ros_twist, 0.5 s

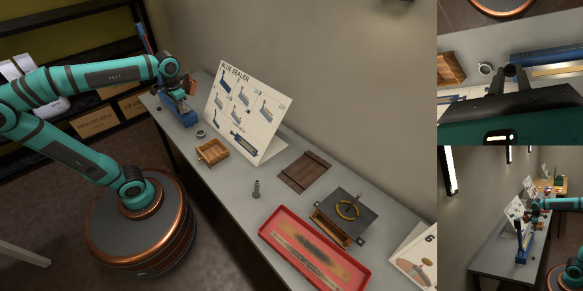R 393 -141 121, 0 0 -100, 24 97 0, 24. Base. Camera -87 -796 710, 50 46 -74, 60 -80 -9

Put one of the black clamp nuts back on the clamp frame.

twist: {linear: {x: 0.034, y: 0.013, z: 0.006}, angular: {x: 0.00, y: 0.00, z: 1.89}}
gripper: {position: 0.000}
cmd_vel: {linear: {x: 0.000, y: 0.000}, angular: {z: 0.000}}
